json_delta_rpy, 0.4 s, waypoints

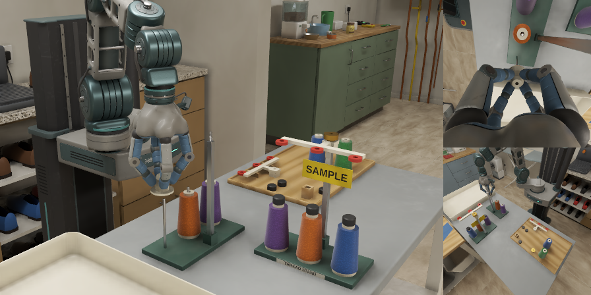R 459 -275 989, 0 0 -100, 79 -61 0, 20, tips 0 -20 157, 20 0 157, 0 19 158, -20 0 157. Base. Camera 1131 -1015 1398, -55 77 -33, 81 58 1

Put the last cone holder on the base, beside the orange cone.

{"arm": {"position": {"x": -0.8, "y": 6.3, "z": -68.8}, "grip": 0.03, "thumb": {"thumb_x": 0.0, "thumb_y": 14.0, "thumb_z": -7.0}, "index": {"index_x": -21.2, "index_y": 0.0, "index_z": -11.5}, "middle": {"middle_x": 0.0, "middle_y": -23.8, "middle_z": -13.0}, "ring": {"ring_x": 21.6, "ring_y": 0.0, "ring_z": -11.8}}}
